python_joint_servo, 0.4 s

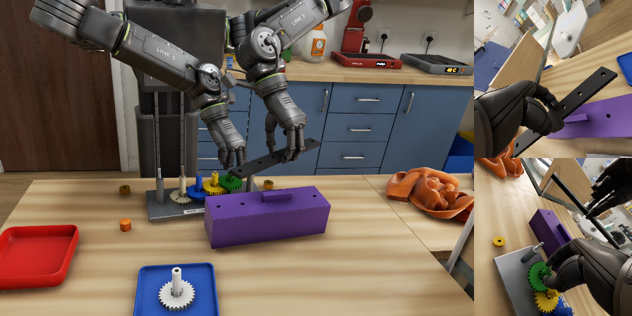R joints 109 12 -118 112 56 -56 93, 466 58 85, 0 -1 -100, 92 40 -1, 17, tips 12 24 105, 20 53 106, 5 54 106, -8 34 55, -18 33 50. L joints 121 24 -123 99 76 -70 99, 581 114 177, 0 0 -100, -92 -39 0, 23, tips 12 -22 104, 19 -58 105, 6 -58 105, -9 -36 47, -18 -35 43. Torso joints 715. Base. Camera 1121 -181 481, -83 32 -47, 32 94 7
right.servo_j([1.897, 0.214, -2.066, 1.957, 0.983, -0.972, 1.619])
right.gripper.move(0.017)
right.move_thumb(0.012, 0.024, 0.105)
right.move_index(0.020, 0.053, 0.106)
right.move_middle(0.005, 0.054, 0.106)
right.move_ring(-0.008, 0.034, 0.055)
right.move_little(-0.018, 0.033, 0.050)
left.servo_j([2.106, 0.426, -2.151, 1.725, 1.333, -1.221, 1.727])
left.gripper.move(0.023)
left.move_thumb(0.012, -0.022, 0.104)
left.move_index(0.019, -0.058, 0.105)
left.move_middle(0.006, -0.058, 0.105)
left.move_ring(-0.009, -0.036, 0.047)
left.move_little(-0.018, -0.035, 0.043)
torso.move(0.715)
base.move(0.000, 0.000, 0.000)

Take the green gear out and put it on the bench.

right.servo_j([1.836, 0.232, -2.044, 1.959, 0.926, -1.002, 1.617])
right.gripper.move(0.000)
right.move_thumb(0.012, 0.029, 0.105)
right.move_index(0.020, 0.044, 0.106)
right.move_middle(0.005, 0.047, 0.105)
right.move_ring(-0.008, 0.034, 0.056)
left.gripper.move(0.008)
left.move_thumb(0.014, -0.040, 0.099)
left.move_index(0.019, -0.048, 0.102)
left.move_middle(0.005, -0.050, 0.102)
